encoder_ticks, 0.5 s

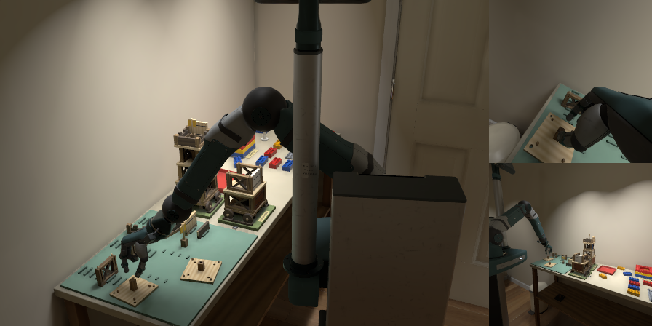R joints -87 46 100 -8 26, 60 637 80, -26 13 -96, 39 92 2, 14, tips 15 27 124, 15 67 126, 6 43 74. Torso joints 677. Base. Camera -974 132 931, 88 16 -44, 16 -99 -3
1053,2575,3185,1961,2344,14,15,27,124,15,67,126,6,43,74,677,0,0,2048

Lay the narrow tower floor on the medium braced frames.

1054,2599,3178,1943,2343,13,15,27,124,15,67,126,6,43,74,676,0,0,2048
